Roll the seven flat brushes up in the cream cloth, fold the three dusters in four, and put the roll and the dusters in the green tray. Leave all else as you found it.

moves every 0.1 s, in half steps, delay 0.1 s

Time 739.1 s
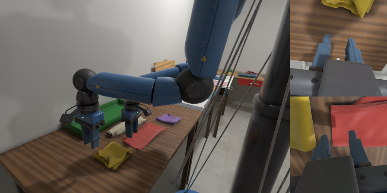C518 R487597402502600503546496589036e558512424 L453583363500600501584500446030e531521347

hold
hold
R501504502501500502491
R501510504501500502482
R502516506501500504500
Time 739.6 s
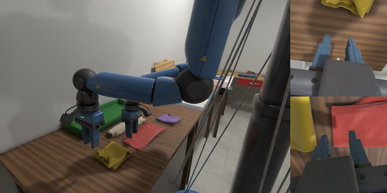C518 R487597403501600503546497589036e558512424 L453583363500600501584500446030e531521347

R502520509501500504473
R504524509501500504500
R502524509499500506474
R500524507499500506500
R499520506501500504500
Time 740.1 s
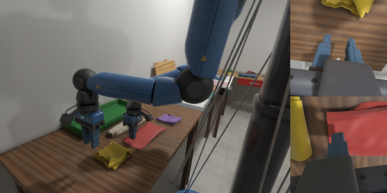C518 R487604405497600503547499588000e559513425 L453583364500600501584500446030e531521347

R495516506501500504500
R492512509502500503500
R486508511504500505500
R484506512
R484504512501500502500
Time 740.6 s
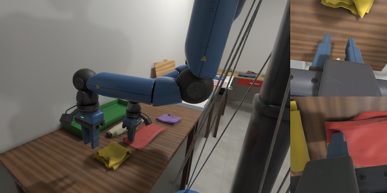C518 R485607407493600505547499588000e557512425 L453583363500600501584500446030e531521347

R482502513501500502500
R480500513
R482502513501500502500
R480500513
R481500514501500502500
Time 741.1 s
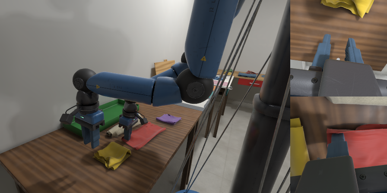C518 R479608411492600506547499588000e550508425 L453583363500600501584500446030e531521347

R478502514
R480504513
R480502510
R486500508
R492494506
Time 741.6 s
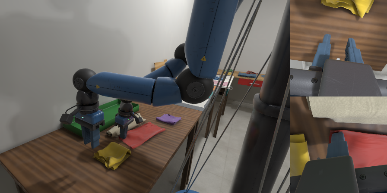C518 R474609414491599506547499588000e543504425 L453583363500600501584500446030e531521347

R497486502
R499480498
R499476496500500500510
R504476492499500498508
R507476490499500496513
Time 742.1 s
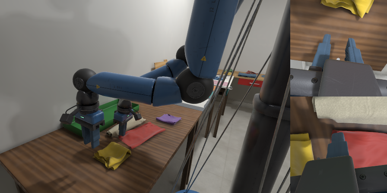C518 R473604414491599506547499588000e546506425 L454583364500600501584500446030e531521347

R514476485500500493500
R520478480500500493514
R523482478500500493500
R523488478500500493505
R522496476500500493500
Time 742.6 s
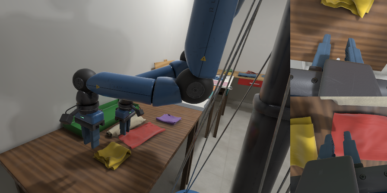C518 R478599409498600505546496588025e550508425 L453583363500600501584500446030e531521347

R523502478499500496506
R523504478500500497500
R523504478499500496505
R520504483
R513502488499500498500
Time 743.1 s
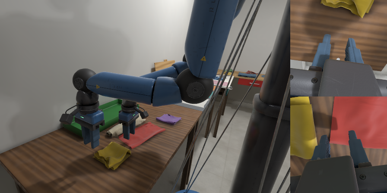C518 R485599403502600505546495589036e554510423 L453583363500600501584500446030e531521347

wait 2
R500500500
hold
R500500500502502499500
R497500502502508499500
R495500504500514500500
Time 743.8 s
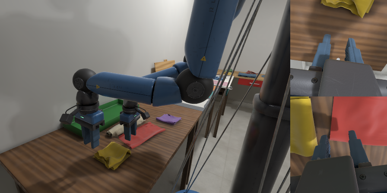C518 R485599402503600505547494588036e554510422 L453583364500600501584500446030e531521347

R492500506500520500500
R489500508502522499500
R487500510502524499500
R487498510500524500500
R490500507500520500500
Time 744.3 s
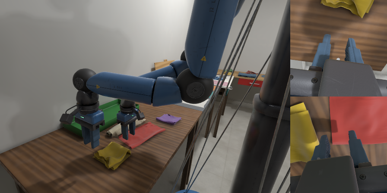C518 R483600404504600505562493578036e550508422 L453583363500600501584500446030e531521347

R494500505502516499500
R497498502503510500500
hold
R502500499
hold
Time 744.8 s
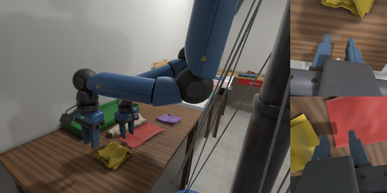C518 R481600405505600506572493569036e547506422 L453583363500600501584500446030e531521347

L500500500
R500510500e500510500 L500510500e500510500
R500526500e500528500 L500526500e500528500
R500540500e501540502 L500538500e500540500
R500540500e501544502 L500540500e500542500
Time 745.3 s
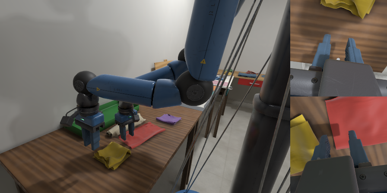C518 R481604405505600506571492570036e547511422 L454587363500600501584500446030e531526347

R500532500e501536502 L500532500e500536500
R500518500e501522502 L500518500e500520500
hold
hold
hold
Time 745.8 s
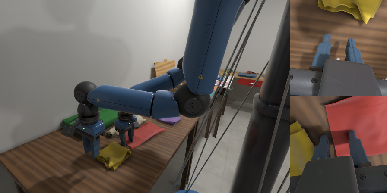C518 R481610405505600506571493570036e548516422 L453593363500600501584500446030e531531347

hold
hold
R500504500
R500508500
R500510500
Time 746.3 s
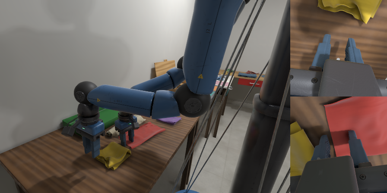C518 R481610405505600506571492570036e547516422 L453593363500600501584500446030e531531347

R501512502
R501510502
R501508502500500500493
hold
R504506505502500499486
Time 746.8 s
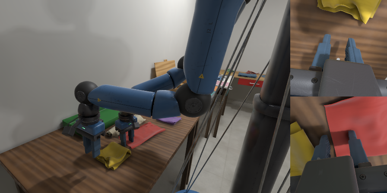C518 R481610405504600504571494570036e548516422 L454593363500600501584500446030e531531347

R506506505
R506506505502502499481
R508504507
R508506507502500499492
R508508507
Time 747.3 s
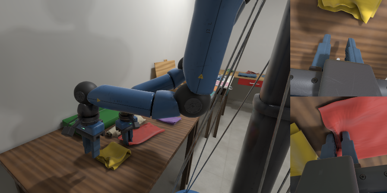C518 R482610406505600505572493570006e549517423 L453593363500600501584500446030e531531347

R506508505500500500495
R509506506
R509506506
R508508504
hold
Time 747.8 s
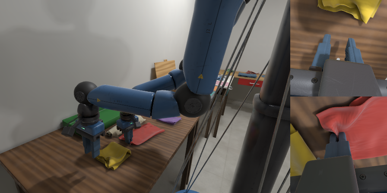C518 R483610407504600505572493570003e550518423 L453593363500600501584500446030e531531347

hold
R503504500499500498508
R505506504500500497490
hold
R507504502499500498500
R507498502
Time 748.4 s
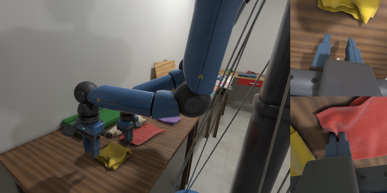C518 R483610407505600505571493570003e550518423 L453593363500600501584500446030e531531347

R508492504498500501500
R508484507497500502500
R512478509497500502500
R513474510497500502500
R514474512497500502500
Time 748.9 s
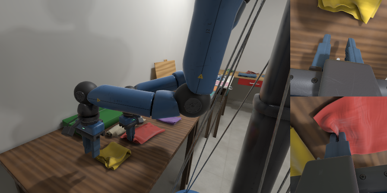C518 R486606409504600503572495570003e556521426 L453593364500600501584500446030e531531347

R512476513497500502500
R511478512497500502500
R508484507
R505490504500500503500
R501494502
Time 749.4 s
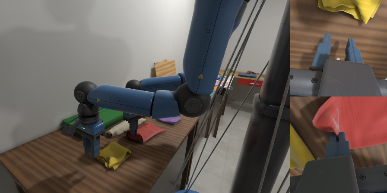C518 R488600411501600500572499570003e564525429 L453593364500600501584500446030e531531347

R503498500
hold
hold
R501494502498500501500
R505486504495498504500
R510476507495498504500
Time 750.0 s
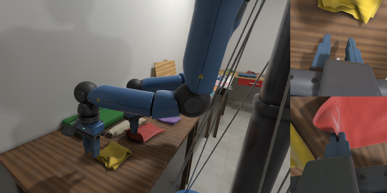C518 R489600412500600500572500570003e565526429 L453593363500600501584500446030e531531347

R513470510495498504500
R516470511495498506500
R516474511495498506500
R516478515492500506500
R519482518489500508500
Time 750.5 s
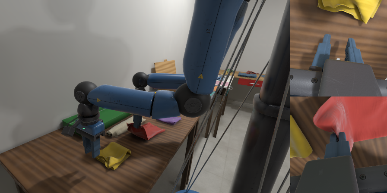C518 R492592414495600495570507571003e573528432 L453593363500600501584500446030e531531347

R522484523488500511500
R525486526490500513500
R526490525490500510500
R528494527490500510500
R528498531488500511500
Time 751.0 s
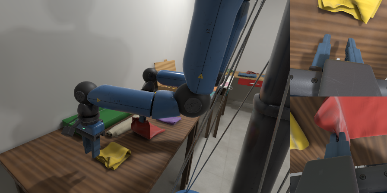C518 R499588421485598484569522569003e589531436 L453593364500600501584500446030e531531347

R528504531488500511500
R528508527490500510500
R521508522492500509500
R511504512
hold
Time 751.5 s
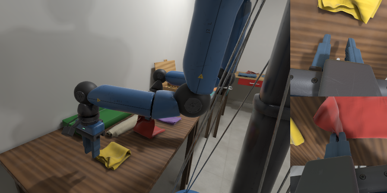C518 R506589428477594476566534567003e599531436 L453593363500600501584500446030e531531347

hold
hold
hold
hold
hold
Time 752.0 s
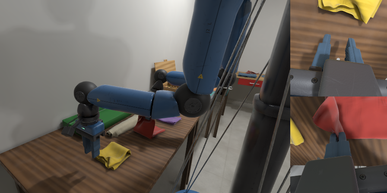C518 R506589428476594475566534567003e600531436 L453593363500600501584500446030e531531347

R504504505495500504500
R509508508493500508500
R516514515490500510500
R520518520488500511500
R521522522490500510500
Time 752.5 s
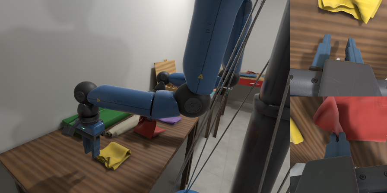C518 R509592432470590469563543564003e605530434 L453593363500600501584500446030e531531347

R520522520491500512500
R519524518490502510500
R515524516492502509500
R514524515492500509500
R514524515492500509500
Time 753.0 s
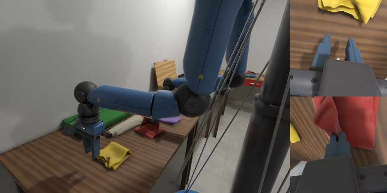C518 R514598436463585462560553560003e608530431 L453593363500600501584500446030e531531347

R512524513492500509500
R510522510492500509500
R509520508492500506500
R508520507494500505500
R505516506496500505500
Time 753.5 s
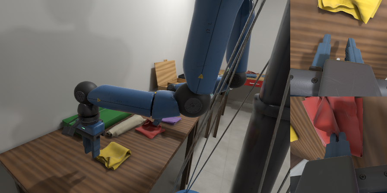C518 R517604439457579456556562556003e608530429 L453593363500600501584500446030e531531347

R504512505496500505500
hold
R501502502
hold
hold
R502496499500500500510
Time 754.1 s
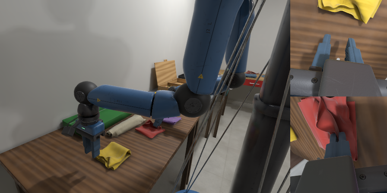C518 R517607440455576454554564554003e606530429 L453593363500600501584500446030e531531347

R503494500500500500521
R502492503
R504492505
R508494507
R510496510502500499500
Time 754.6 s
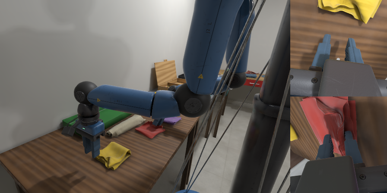C518 R518605441455576454554564554024e607530428 L453593363500600501584500446030e531531347

R512498513503500498500
R515498516502500496500
R516498518504500495500
R515498516505500496500
R513498510505500496500
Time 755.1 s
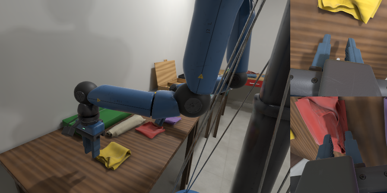C518 R522605445457579456556561556024e608529427 L453593363500600501584500446030e531531347

R509498508505500496500
R506492505507500492500
R505486504512500489500
R502480503515500486500
R502476503515500484500
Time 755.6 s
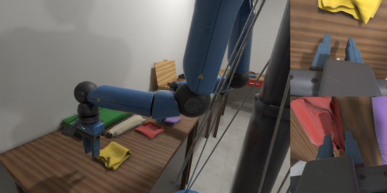C518 R524602447463585463560552561024e610529427 L453593363500600501584500446030e531531347

R502474503515500484500
R502474503516500485496
R500476500516500485500
R498476497517500482493
R492478493517500482500
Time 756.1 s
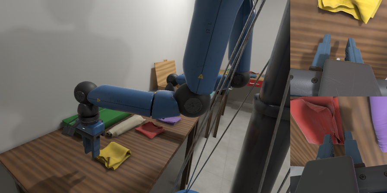C518 R524596447477594477567533567017e610529430 L453593363500600501584500446030e531531347

R490478490517500482496
R489480488515500484500
R489482488516500485497
R493488490513498488500
R496492495509498488500
